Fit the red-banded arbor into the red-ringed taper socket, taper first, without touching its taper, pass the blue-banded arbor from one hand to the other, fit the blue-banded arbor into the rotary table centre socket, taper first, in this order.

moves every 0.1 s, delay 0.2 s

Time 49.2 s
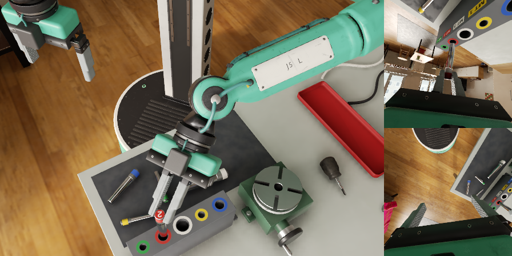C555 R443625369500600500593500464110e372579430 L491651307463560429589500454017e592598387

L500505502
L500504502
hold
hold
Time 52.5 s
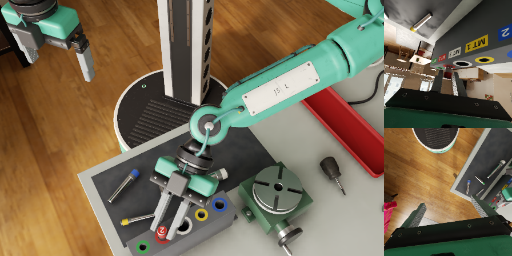C555 R443625369500600500593500464110e372579430 L491668307463560429589500454033e590605385

hold
hold
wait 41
R504509497500501500493 L500486501
R509520491500503500481 L500473502
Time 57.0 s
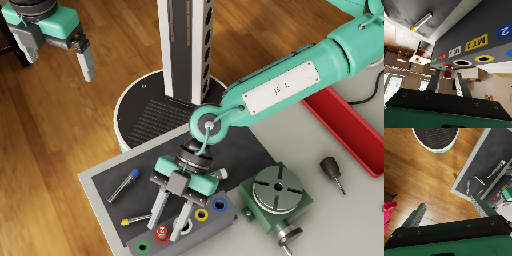C555 R443625369500600500593500464110e372579430 L491668307464560429589500454036e590605385

R514533484500505500500 L503461507502501500500e505477505
R517541480499506500487 L507459515506501500500
R519545479499507500500 L513465527511501501500
R520546478499507500488 L518475538516502502503
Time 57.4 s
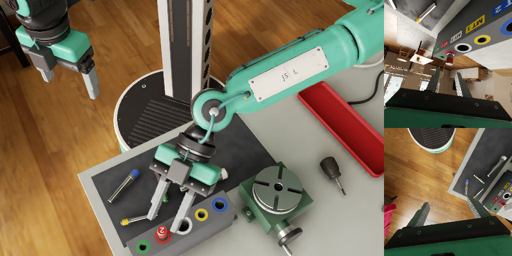C555 R447635364500600501591501460081e377583426 L492657309463561430589501454036e592600387

R520547477499507500500 L522481543519502502500
R520547477499507500487 L523482544519502502500
R519546477499507499500 L522483543519502501500e522496521
R518547477499507499492 L521483543519503501503e521497521
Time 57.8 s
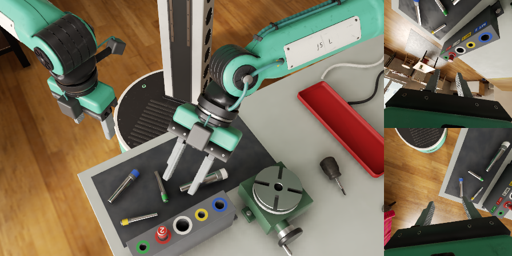C555 R457657353500600500586501449053e391597418 L501646326459576449587516454039e605593398

R516547480499506500500 L521481544520503502500
R513546485499504500500 L522482544519502502500
R508537491499502500500 L521482543519502501500
R502528497499501500500 L520483541518502501500
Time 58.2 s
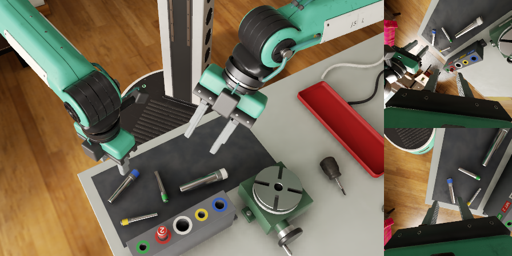C555 R463675345500600501582500443045e401606415 L509639341455584469585529457042e612593405

R499514500 L515486533514502501500
L511490524510502500500
L505494513506501500500
hold
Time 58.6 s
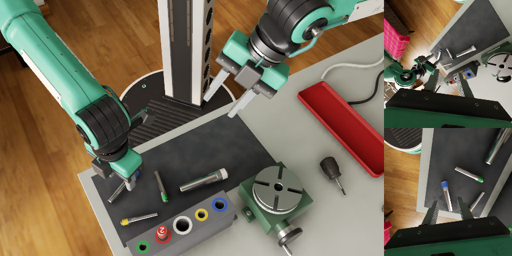C555 R465685343500600500581500442045e407614415 L516633356453588489583540462042e618596413

hold
hold
hold
L500499502
R499498503
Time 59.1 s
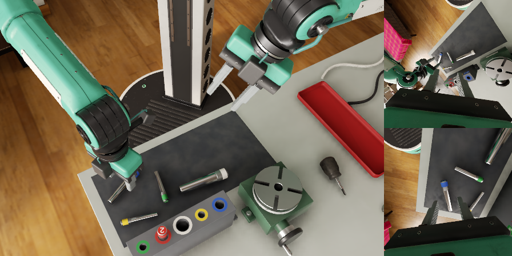C555 R465685343500600500581500442045e407614415 L517632358453588493583542463042e619596414

L500500502
R499498502
hold
hold
hold
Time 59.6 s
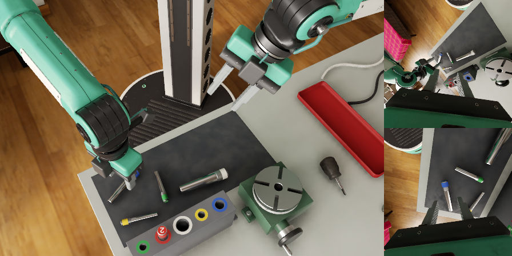C555 R465685343500600500581500442045e406613415 L517633358453588493583542463042e619597414

R499506501500499500496
R498513501500498500492
R498517501500498500500
R499515501500498500496
R499514502
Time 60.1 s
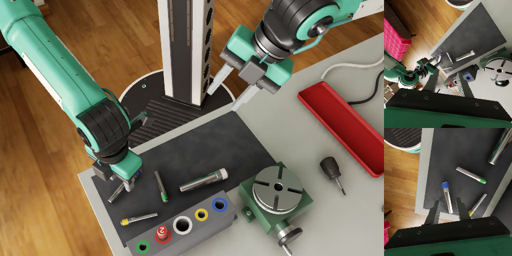C555 R464688343500600500582500443037e407615415 L517633358453588493583542463042e619597414

R499512502
R499506501
R500501501
hold
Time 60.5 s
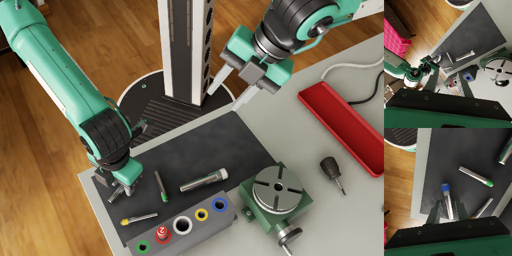C555 R464694343500600500583500444033e408619415 L517633358453588493583542463042e619597414

hold
hold
R499499502500500500467
hold
hold
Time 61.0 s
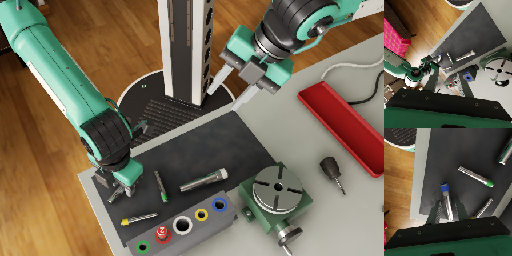C555 R464694343500600500583500444020e408619415 L517633358453588493583542463042e619597414

hold
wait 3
R500488501
R500476502
R502461502500502498500
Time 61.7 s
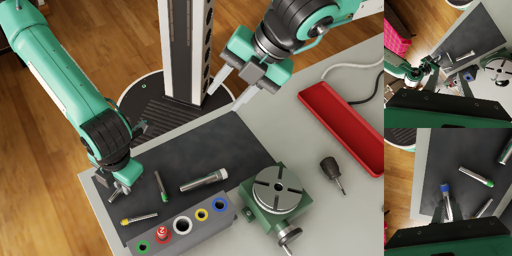C555 R464694343500600500583500444016e408619415 L517633358453588493583542463042e619597414

R506453504502504496500
R512456506505506492500
R517466508507508489500
R520476509508510487500
